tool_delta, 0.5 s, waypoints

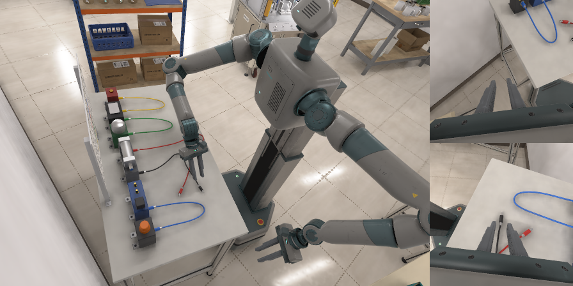R 95 1079 675, 27 87 -41, -83 0 -55, 30. L 348 1023 305, -49 87 -6, -13 0 99, 30. Base. Camera 1153, 13 76 63, 99 -16 0

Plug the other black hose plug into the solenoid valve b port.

R501501562501500499500 L501502499 B500500500
